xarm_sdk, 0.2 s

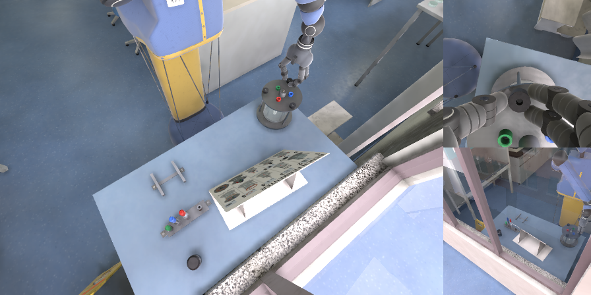R 558 285 195, -1 0 -100, 98 21 -1, 22, tips 0 -23 177, 15 22 178, -15 20 178. Base. Camera 962 -373 922, -35 24 -90, 55 83 0
arm.set_servo_cartesian([558.1, 285.0, 195.1, -179.5, -0.2, 102.2])
arm.set_gripper_position(122)
arm.move_thumb(0.0, -23.2, 176.7)
arm.move_index(15.2, 22.2, 177.7)
arm.move_middle(-15.2, 20.0, 178.0)
base.move(0.0, 0.0, 0.0)

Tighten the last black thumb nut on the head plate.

arm.set_servo_cartesian([558.1, 286.0, 194.9, -179.5, -0.3, 96.1])
arm.set_gripper_position(25)
arm.move_thumb(0.0, -18.6, 176.6)
arm.move_index(15.2, 18.6, 177.7)
arm.move_middle(-15.2, 18.0, 177.5)
